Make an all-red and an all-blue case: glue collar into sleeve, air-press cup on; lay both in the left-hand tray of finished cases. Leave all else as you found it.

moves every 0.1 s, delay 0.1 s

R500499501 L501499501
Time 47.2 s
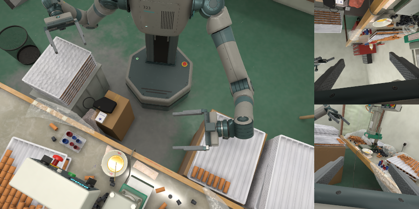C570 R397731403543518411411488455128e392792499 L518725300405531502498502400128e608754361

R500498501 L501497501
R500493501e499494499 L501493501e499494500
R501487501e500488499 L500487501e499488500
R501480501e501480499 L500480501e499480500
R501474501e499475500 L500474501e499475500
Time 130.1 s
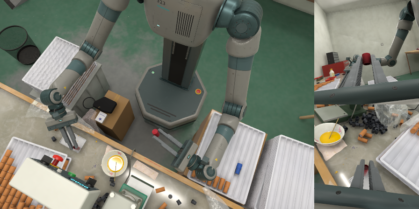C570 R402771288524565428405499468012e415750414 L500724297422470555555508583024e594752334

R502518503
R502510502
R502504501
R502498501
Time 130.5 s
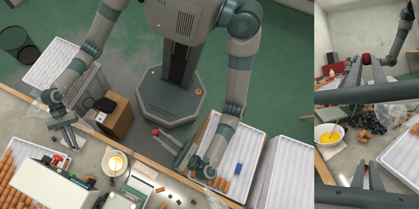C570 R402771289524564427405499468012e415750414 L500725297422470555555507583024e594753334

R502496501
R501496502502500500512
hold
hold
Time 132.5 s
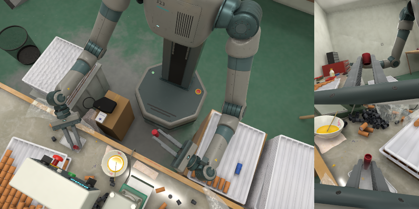C570 R402782290525559423405500469024e420753419 L500725297422470555555507583024e594753334

hold
hold
hold
hold
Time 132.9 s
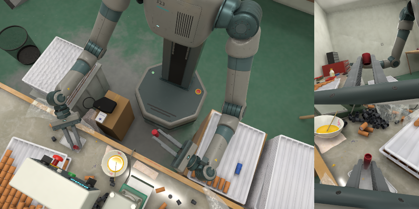C570 R402782290525559423405500469024e420753419 L500725297422470555555507583024e594753334

hold
R501499501500500500491
hold
R501499501500500500495
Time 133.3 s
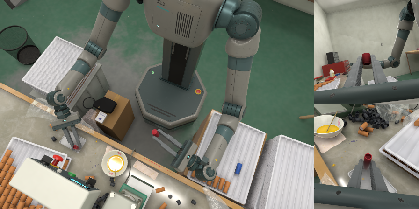C570 R402782290525559423405500469018e420753419 L500725297422470555555507583024e594753334

hold
R500496500499500500494
R500491500
R500483501
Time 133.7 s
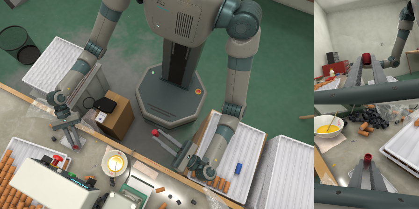C570 R402782290525559423405500469018e420753419 L500725297422470555555507583024e594753334

R501472501500499500500
R507464502499498500500
R518461505498496498500e496498500
R533463509496494497500e504503505
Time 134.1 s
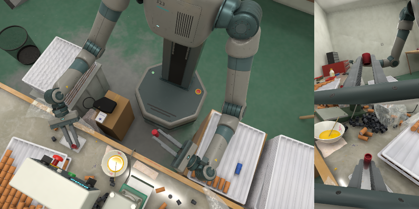C570 R402775290526559423405500468018e418752419 L500725297422470555555507583024e594753334

R549467514493491495500e511508511
R561470517491488494500e516510516
R568472519490487494500e520512517
R571472520490486493500
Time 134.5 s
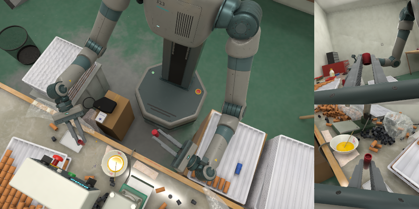C570 R416763294535553422408502460018e420754422 L500725297422470555555507583024e594753334

R571472520490486493500
R571472521490486493500 L500499501
R571473521489486493500
R572473521489486493500e526511510 L496497505501500501500
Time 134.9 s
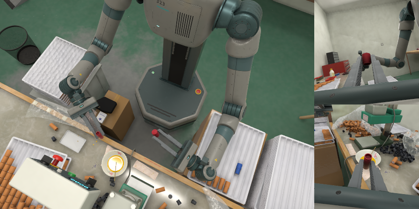C570 R439754301550541424416503446018e427758428 L500725297422470555555507583024e594753334

R571472521489486493500e528510507 L489493510502500504500
R569472520490486494500e527509503 L479488517504500507500
R565472517491487494500 L469483523506501509500
R558473510493490495500 L464482526507501510500
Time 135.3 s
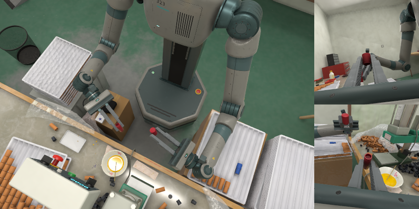C570 R463745307564528429425502433018e436761432 L497723299423467554555508583024e591754336

R547474500495493496500 L463484527507501510500
R535477492497496498500 L469490523506500509500e467511521
R523482490 L477499517504500506500e475508516
R514488492 L485505511e483505511
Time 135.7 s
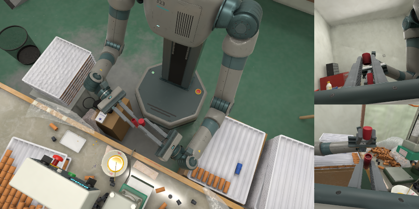C570 R480737309572520433432500427018e443763428 L485718307428454552555508583024e581758343

R507494496 L491508507
L495506504
R501498500
hold
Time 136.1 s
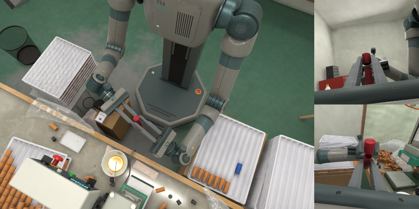C570 R484734307572519434433500426018e444763425 L481720310429451551555507583024e576759346

hold
hold
hold
hold
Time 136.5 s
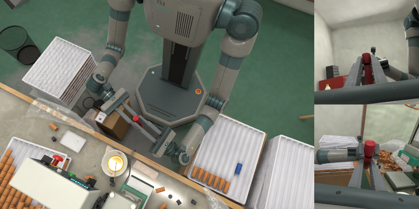C570 R484734306572519434433500426018e444763424 L480720310429451551555507583024e576759346

hold
hold
hold
hold
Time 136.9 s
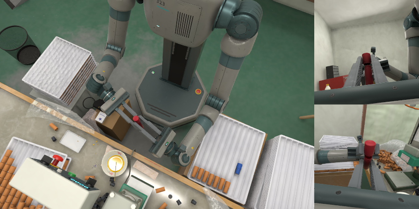C570 R484734306572519434433500426018e444763424 L480720310429451551555507583024e576759346

hold
L501500501
L501502501
L501503501
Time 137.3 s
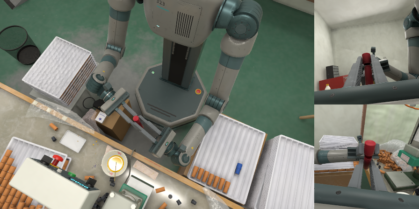C570 R484734306572519434433500426018e444763424 L480720310429451551555508583024e576759346

L501504500
L501504500
L501503501
L500502502499500499500
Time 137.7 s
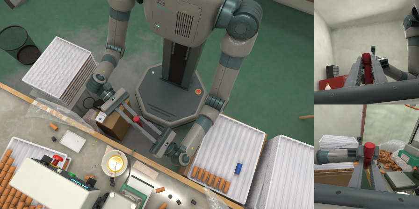C570 R484734306572519434433500426018e444763424 L481722310429451551555507583024e576759346

L499502502
L499502502498500497500
L499502501497500495500
L500502501495499493500
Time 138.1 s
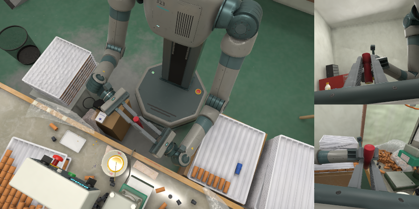C570 R484734306572519434433500426018e444763424 L480723310428453551555507583024e577759346

L500502501494499491500
L501502500494499491500
L501501500495500493500
L501501500
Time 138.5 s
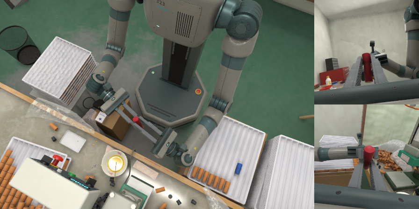C570 R484734306572519434433500426018e444763424 L480724310424463553555507583024e581758343

hold
hold
hold
hold
